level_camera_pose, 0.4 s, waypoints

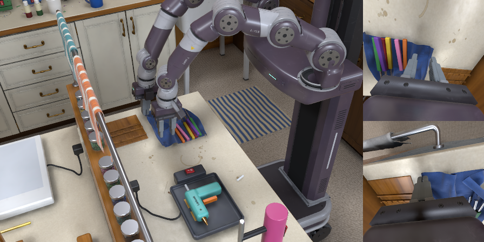R -183 959 1210, -13 99 -5, 92 14 37, 2. L -95 933 1056, -8 100 -4, -92 -9 -37, 33. Base. Camera 1780, -3 64 77, 100 4 0
R454740553487599495592514537002 L476733514492600496408491463033 B500500500

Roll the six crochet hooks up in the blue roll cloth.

R454740553487599495592514537004 L483734521498600498407497463033
